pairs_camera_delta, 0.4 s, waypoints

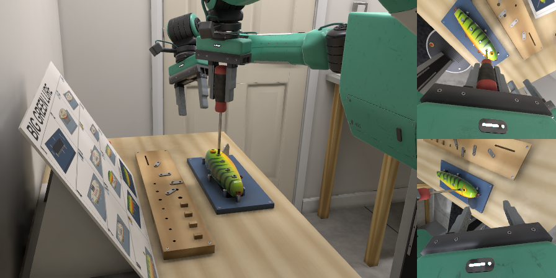R -39 -80 1027, 11 98 -15, -70 18 69, 70. L 28 -97 884, -3 94 35, -83 -22 52, 29. Base. Camera 387, 3 -94 -34

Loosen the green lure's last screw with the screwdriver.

R: position x=+0 y=+0 z=+0 | L: position x=+1 y=-11 z=-3 rotation rx=-0.5 ry=-2.2 rz=-0.9 grip=-10 | base forward=+0 left=+0 turn_left=+0.0
